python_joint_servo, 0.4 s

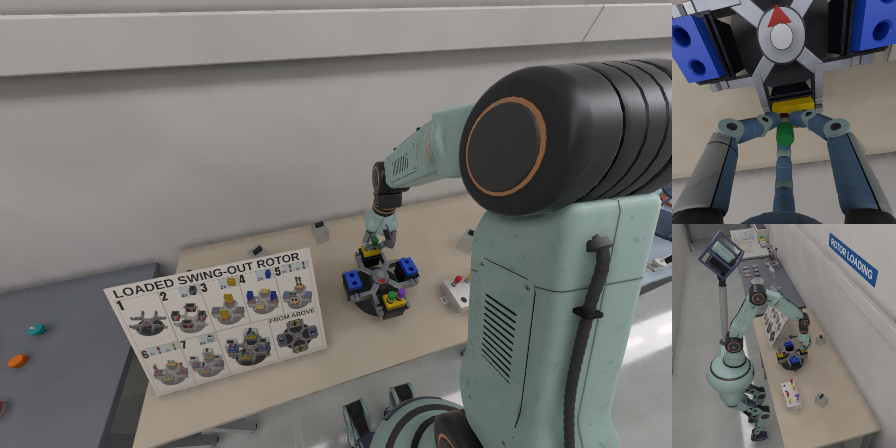R joints 6 16 110 2 44 -58, 435 -47 134, 2 1 -100, 65 76 2, 13, tips 0 -13 146, 13 7 146, -13 8 146. Torso joints 255. Base. Camera 51 188 683, 66 -18 -73, -27 -96 0
arm.servo_j([0.111, 0.281, 1.919, 0.042, 0.770, -1.005])
arm.gripper.move(0.013)
arm.move_thumb(0.000, -0.013, 0.146)
arm.move_index(0.013, 0.007, 0.146)
arm.move_middle(-0.013, 0.008, 0.146)
torso.move(0.255)
base.move(0.000, 0.000, 0.000)

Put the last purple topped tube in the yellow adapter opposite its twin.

arm.servo_j([0.111, 0.282, 1.919, 0.042, 0.769, -1.005])
arm.gripper.move(0.026)
arm.move_thumb(0.000, -0.022, 0.146)
arm.move_index(0.018, 0.010, 0.146)
arm.move_middle(-0.018, 0.011, 0.146)
